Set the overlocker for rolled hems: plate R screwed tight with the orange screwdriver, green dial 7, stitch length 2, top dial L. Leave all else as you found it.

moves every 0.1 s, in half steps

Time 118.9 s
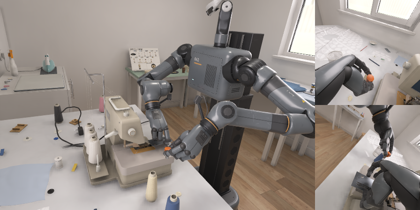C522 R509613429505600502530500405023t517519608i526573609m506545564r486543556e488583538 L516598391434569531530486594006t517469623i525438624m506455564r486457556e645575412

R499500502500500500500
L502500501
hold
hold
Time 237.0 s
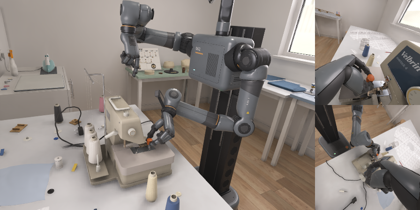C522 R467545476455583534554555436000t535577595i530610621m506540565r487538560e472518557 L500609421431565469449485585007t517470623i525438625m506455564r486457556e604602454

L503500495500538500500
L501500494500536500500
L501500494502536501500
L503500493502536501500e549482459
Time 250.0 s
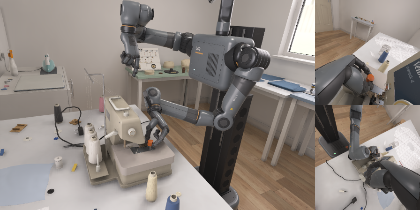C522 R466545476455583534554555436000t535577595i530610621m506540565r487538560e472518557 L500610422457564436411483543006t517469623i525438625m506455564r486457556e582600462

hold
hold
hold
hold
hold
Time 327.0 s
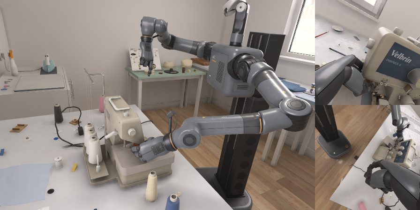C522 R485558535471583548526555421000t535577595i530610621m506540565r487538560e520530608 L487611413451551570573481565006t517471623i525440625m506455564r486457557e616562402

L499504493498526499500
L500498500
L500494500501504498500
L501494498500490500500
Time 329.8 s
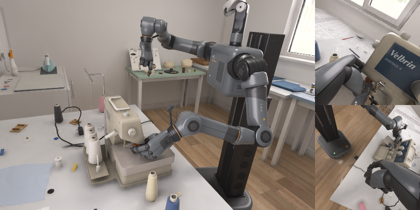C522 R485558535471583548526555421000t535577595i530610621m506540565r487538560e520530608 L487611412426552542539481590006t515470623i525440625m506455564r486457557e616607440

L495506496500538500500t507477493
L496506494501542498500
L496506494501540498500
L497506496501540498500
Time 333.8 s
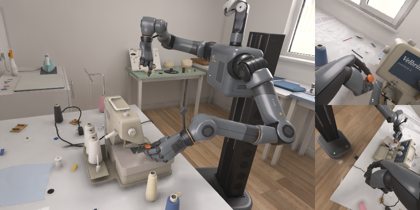C522 R485558534471583548526555421000t535577595i530610621m506540565r487538560e520530608 L498609407429552548545481587006t516471624i525440625m506455564r486457557e630597429

hold
hold
Lt507476492
hold
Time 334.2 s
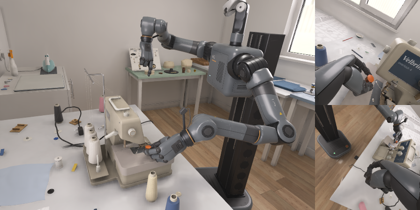C522 R485558534471583548526555421000t535577595i530610621m506540565r487538560e520530608 L498609407430552548546481587006t515470623i525440625m506455564r486457557e630597429

L496500500502498501500
L484500506505494498500
L474500512508488497500
L471500515505486498500
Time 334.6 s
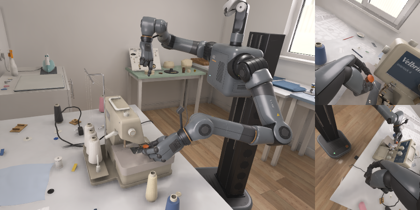C522 R485558534471583548526555421000t535577595i530610621m506540565r487538560e520530608 L495609408428551547541478588006t515470624i525440625m506455564r486457557e626599431

L470500517503486499500
L470500517
L472500516
L480502513
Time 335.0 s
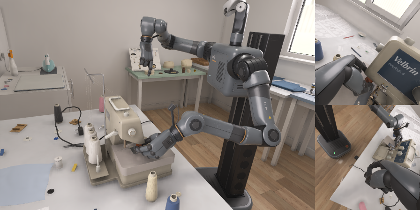C522 R485558535471583548526555421000t535577595i530610621m506540565r487538560e520530608 L489609412425551543536476590006t515470624i525440625m506455564r486457557e619603434

L490504506
L496506503
L499510502500504500500
L498508499500518500500e509478467
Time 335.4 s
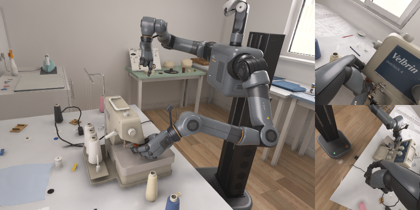C522 R485558534471583548526555421000t535577595i530610621m506540565r487538560e520530608 L487611412426551544537476590006t515470623i525440625m506455564r486457557e618604434

L497504496500532500500e511456441
L495504496500538500500
L496504494500538500500
L496504494501538498500
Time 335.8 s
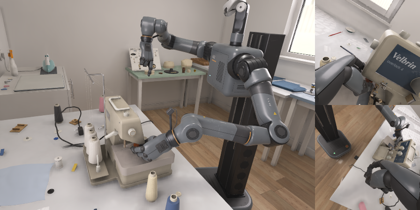C522 R485558534471583548526555421000t535577595i530610621m506540565r487538560e520530608 L487611412439551561558477578006t516470624i525440625m506455564r486457557e619593421

L494504495501540498500
L494504495501540498500
L495502496500536500500
L498498499500522500500
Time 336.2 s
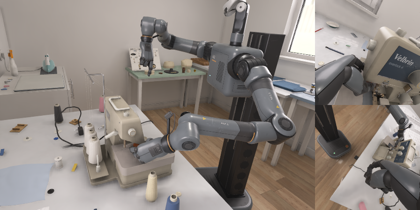C522 R485558535471583548526555421000t535577595i530610621m506540565r487538560e520530608 L487611412458551575577477559006t516470624i525440625m506455564r486457557e614584412

L500494500500504500500
L504494502500484500500
L507496503500468500500
L508498506500462500500
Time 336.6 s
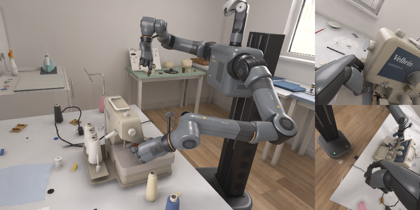C522 R485558534471583548526555421000t535577595i530610621m506540565r487538560e520530608 L487610412452551572572476565006t516470624i525440625m506455564r486457557e617584413

L504496506500460500500
L502500505500460500500
L503502504500460500500
L505502504500462500500
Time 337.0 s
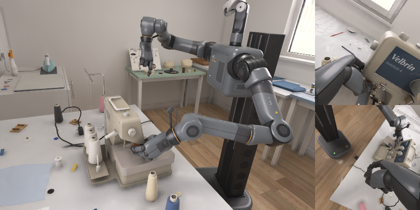C522 R485558534471583548526555421000t535577595i530610621m506540565r487538560e520530608 L487610412434551555550476583006t516470624i525440625m506455564r486457557e621594423

L505500504499466502500
L501504503499478502500
L499508502500496500500
L496508498500516500500t507477491
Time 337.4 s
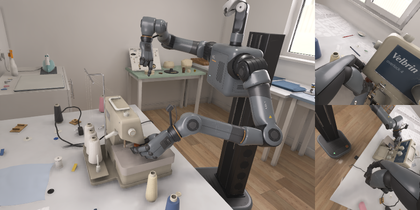C522 R485558535471583548526555421000t535577595i530610621m506540565r487538560e520530608 L488611412425550543536476590006t516470623i525440625m506455564r486457557e620601431

L495504496500532500500
L495504496501538498500
L495504496499540497500
L496504494498540499500
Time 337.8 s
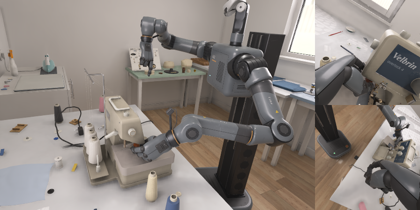C522 R485558534471583548526555421000t535577595i530610621m506540565r487538560e520530608 L487611412439551561558476578006t517470623i525440625m506455564r486457557e620590418

L496504494500538500500
L495504496501538498500
L495502497501536498500
L496496498500522500500
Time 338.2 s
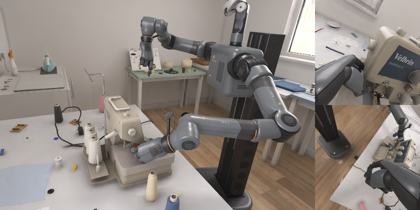C522 R485558535471583548526555421000t535577595i530610621m506540565r487538560e520530608 L487611412458551575577476559006t518471623i525440625m506455564r486457557e615579409

L500492500500504500500
L504492502500484500500
L507496503498468499500
L508498506500462500500
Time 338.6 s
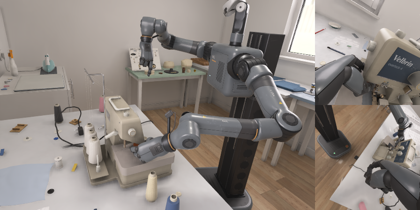C522 R485558534471583548526555421000t535577595i530610621m506540565r487538560e520530608 L487610412452551571572476566006t517470623i525440625m506455564r486457557e618579410

L505498507500462500500
L502500505500462500500
L502500505499460502500
L503500504499460502500
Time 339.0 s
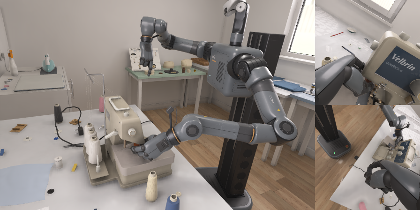C522 R485558534471583548526555421000t535577595i530610621m506540565r487538560e520530608 L487610412434551555550476583006t517470623i525440625m506455564r486457557e621591420

L503502504500464500500
L501504503500480500500
L499508502500496500500
L496506498500516500500
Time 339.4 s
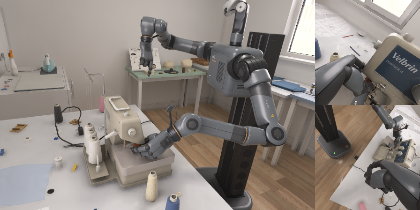C522 R485558534471583548526555421000t535577595i530610621m506540565r487538560e520530608 L487611412426551543536476590006t517470623i525440625m506455564r486457557e621599428

L497504496500528500500t505477492i498524489
L497502496500520500500
L499502497500508500500
hold
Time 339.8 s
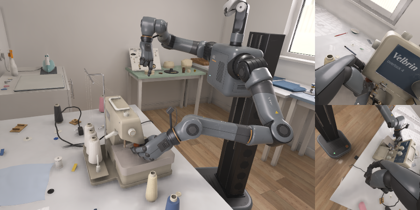C522 R485558534471583548526555421000t535577595i530610621m506540565r487538560e520530608 L487611412432550553548476584006t517470623i525440625m506455564r486457557e621593421

hold
L499502497500516500500
L495504496500532500500
L494504495500540500500
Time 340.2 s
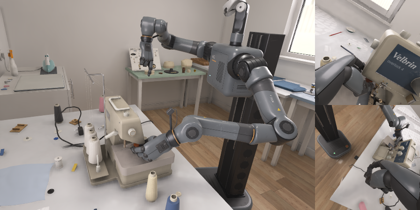C522 R485558535471583548526555421000t535577595i530610621m506540565r487538560e520530608 L487611412439550561558477578006t517470623i525440625m506455564r486457557e621587416

L494504495501538498500
L495502496501538498500
L497500496500536500500
L498496499500524500500
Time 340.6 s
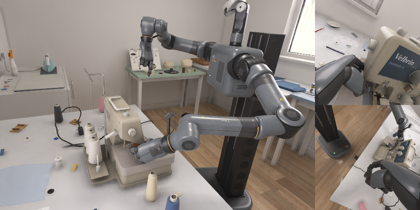C522 R485558535471583548526555421000t535577595i530610621m506540565r487538560e520530608 L486611412457550575577477560006t517470623i525440625m506455564r486457557e615574407

L500492500498508499500
L503492499498486499500
L505494503498468499500
L508498506500462500500
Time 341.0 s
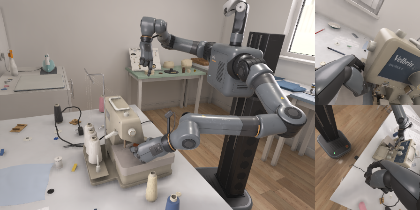C522 R485558534471583548526555421000t535577595i530610621m506540565r487538560e520530608 L487610412452552571572476565006t517470623i525440625m506455564r486457557e618572406

L505498509502462501500
L504498506502462501500
L503500504499460502500
L505502504499460502500
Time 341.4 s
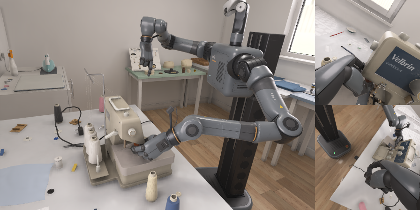C522 R485558534471583548526555421000t535577595i530610621m506540565r487538560e520530608 L487610412434551555551476583006t517470623i525440625m506455564r486457557e622586416

L503502504500464500500
L501504503500476500500
L499506502500494500500
L496506498500516500500
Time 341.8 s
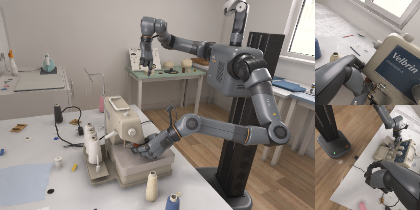C522 R485558534471583548526555421000t535577595i530610621m506540565r487538560e520530608 L487611412425551543536476590006t516470623i525440625m506455564r486457557e621596424

L495504496500532500500
L495504496500538500500t504477493
L495504496500538500500
L495504496500538500500
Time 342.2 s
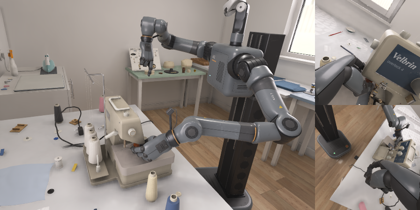C522 R485558535471583548526555421000t535577595i530610621m506540565r487538560e520530608 L487611413439550561558477578006t516471623i525440625m506455564r486457557e621582413

L496504494501538498500
L495504491499538497500
L495502493498536499500
L498498499500524500500
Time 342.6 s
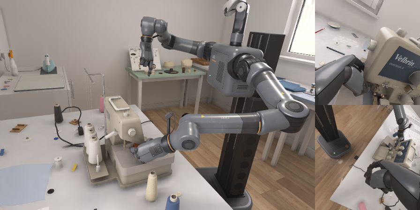C522 R485558535471583548526555421000t535577595i530610621m506540565r487538560e520530608 L486611412457551575577477560007t516471624i525441625m506455564r486457557e615566403

L501494503500508500500
L504494502499488497500
L505496503498472499500t506476492
L505498509500466500500e534522512
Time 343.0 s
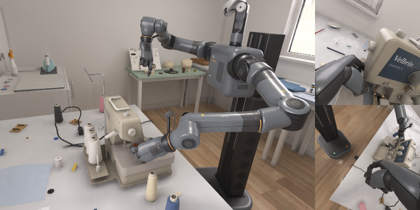C522 R485558534471583548526555421000t535577595i530610621m506540565r487538560e520530608 L487610411453552572573476565006t515471623i525441625m506455564r486457557e616563403

L504498511502464501500e536588540
L503498504501462503500e530612557
L504498500499460502500
L505500504500460500500
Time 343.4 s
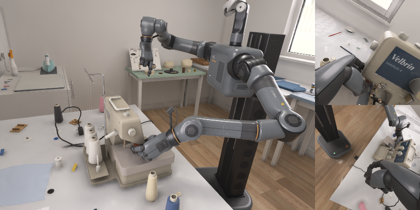C522 R485558534471583548526555421000t535577595i530610621m506540565r487538560e520530608 L487610412435551557553476582006t515471623i525441625m506455564r486457557e622582413

L502500505500462500500
L500504504499472502500t507476492
L499508502
L498508499500510500500
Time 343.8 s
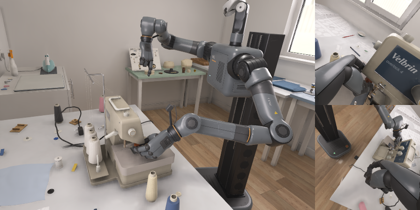C522 R485558534471583548526555421000t535577595i530610621m506540565r487538560e520530608 L487611412425550543536476590006t515470623i525441625m506455564r486457557e622594423

L497504496500528500500
L495504496500536500500
L495504496501538498500
L495504496501538498500
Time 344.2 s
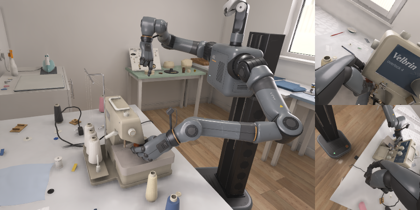C522 R485558534471583548526555421000t535577595i530610621m506540565r487538560e520530608 L487611412437550559556476579006t516471623i525441625m506455564r486457557e622581412

L495504496500538500500e469378436
L496504494498536499500e461394452
L495504491499534497500e463454480
L496500498501530498500e472504498
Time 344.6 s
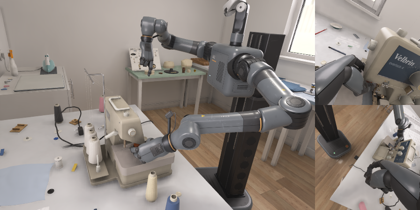C522 R485558535471583548526555421000t535577595i530610621m506540565r487538560e520530608 L487611412455551573575477562006t517471624i525441625m506455564r486457557e615562402

L498496504500518500500
L502492501500500500500
L504494500498484499500
L505496503498474499500
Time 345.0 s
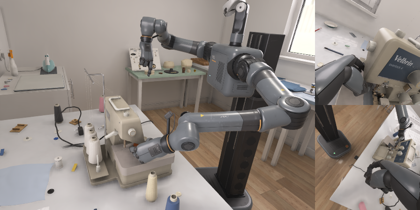C522 R485558534471583548526555421000t535577595i530610621m506540565r487538560e520530608 L487611411457551574576476561006t516471624i525441625m506455564r486457557e614560402

L505498509500470500500e530528512
L504498511502468501500e538594536
L502498501502472501500
hold
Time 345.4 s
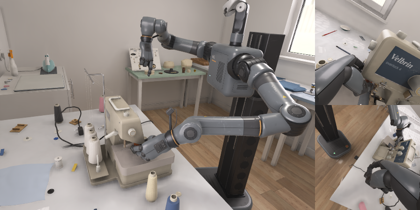C522 R485558534471583548526555421000t535577595i530610621m506540565r487538560e520530608 L487610412442551563561476575006t516471624i525441625m506455564r486457557e621572407

L500500500499496502500
hold
hold
hold
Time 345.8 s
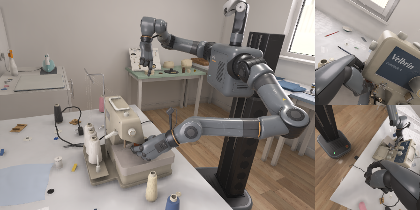C522 R485558534471583548526555421000t535577595i530610621m506540565r487538560e520530608 L487610412440551562560477577006t516471624i525441625m506455564r486457557e621574408

L502500501500484500500
L503500504500468500500
L505500504500462500500
L504500506500464500500
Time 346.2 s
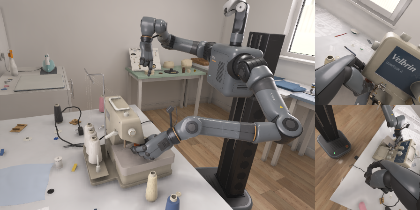C522 R485558534471583548526555421000t535577595i530610621m506540565r487538560e520530608 L487610412430551551545476586006t516471623i525441625m506455564r486457557e623586416

L502504505500476500500
L499508502500492500500
L496508498500514500500
L497504496500532500500
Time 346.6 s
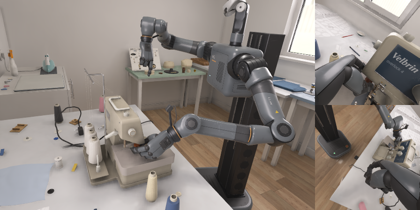C522 R485558534471583548526555421000t535577595i530610621m506540565r487538560e520530608 L487611412427551546540476589006t516471623i525441625m506455564r486457557e622591419

L495504496500540500500e499412433
L495504496500540500500
L495504496500536500500
L495504496501534498500
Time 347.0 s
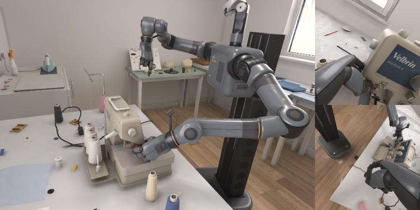C522 R485558534471583548526555421000t535577595i530610621m506540565r487538560e520530608 L487611412441551563561477576006t516471624i525441625m506455564r486457557e620571406

L496504494501532498500e457390459
L497504492499528497500e465444481
L495502496498526499500
L497498501500520500500
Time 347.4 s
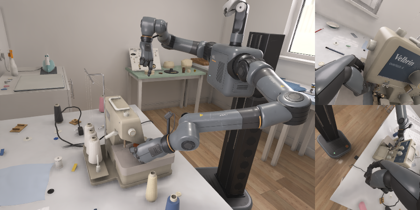C522 R485558535471583548526555421000t535577595i530610621m506540565r487538560e520530608 L486611412458551575577477559006t517471624i525441625m506455564r486457557e613559401

L501494503
L504492502500492500500
L504494500500480500500e512458493
L505498504500476500500e521482499
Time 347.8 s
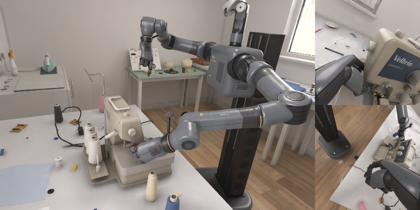C522 R485558534471583548526555421000t535577595i530610621m506540565r487538560e520530608 L487610412455551574575477562006t516471623i525441625m506455564r486457557e614556401

L503500508500474500500e532548516
L503500508500470500500
L504498502500464500500
L504498500499460502500
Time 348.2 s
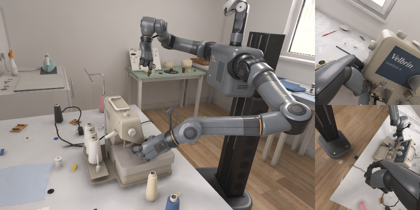C522 R485558534471583548526555421000t535577595i530610621m506540565r487538560e520530608 L487610413443551564563476574006t516471623i525441625m506455564r486457557e621571407

L505500503499460502500
L504502506500460500500
L500504504500470500500
L499506502499486502500
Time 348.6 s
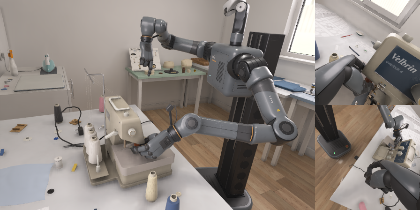C522 R485558534471583548526555421000t535577595i530610621m506540565r487538560e520530608 L488610412426551544537476590006t516471623i525441625m506455564r486457557e622590419

L498506499499506502500t507476492i498522490
L496506498500524500500
L495504496501536498500
L495504496501540498500
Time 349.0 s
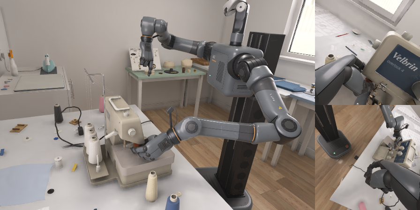C522 R485558534471583548526555421000t535577595i530610621m506540565r487538560e520530608 L487611412433551554549477584006t517471624i525440625m506455564r486457557e622583414

L495504496500538500500
L495504497500536500500
L495504496501534498500
L497502492499528497500e455404469
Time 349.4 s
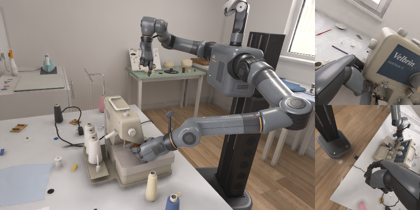C522 R485558534471583548526555421000t535577595i530610621m506540565r487538560e520530608 L487611413449550570570476567007t518471624i525440625m506455564r486457557e615559402

L497502492498522499500
L498500499500522500500
L499496502500516500500
L502492501500506500500
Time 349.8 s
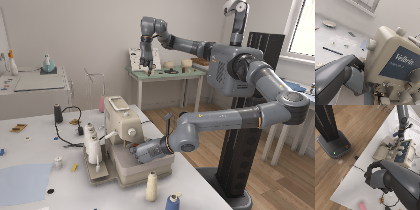C522 R485558534471583548526555421000t535577595i530610621m506540565r487538560e520530608 L487611412460551576579477557007t518471624i525440625m506455564r486457557e612558401

L510490498500490500500
L517492497500478500500t503476491e505420489
L520498501501478498500e523466498
L521498499502480501500e548540512
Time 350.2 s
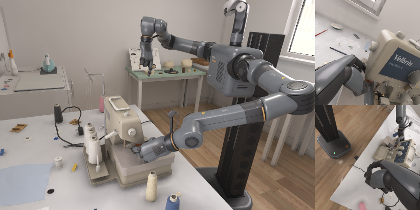C522 R485558535471583548526555421000t535577595i530610621m506540565r487538560e520530608 L489610411452551571572476565006t516471623i525440625m506455564r486457557e615549400

L522500491502478501500e561572521
L526498488500474500500e560586531
L529498490500470500500e559598544
L531498491499466502500e554596553
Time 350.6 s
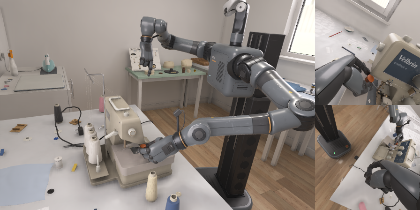C522 R485558534471583548526555421000t535577595i530610621m506540565r487538560e520530608 L494610409440551562559476577006t515470623i525440625m506455564r486457557e627567406

L531498491499466502500t507476492e544586557
L519496493499478502500
L508498497500492500500
L500500500
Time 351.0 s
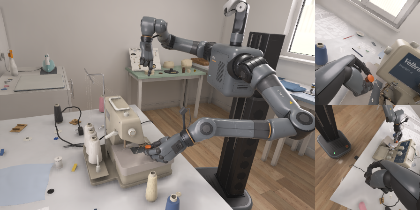C522 R485558534471583548526555421000t535577595i530610621m506540565r487538560e520530608 L498609407430551551545476586006t516470623i525440625m506455564r486457557e633578414

L500502500500500500500
hold
hold
hold
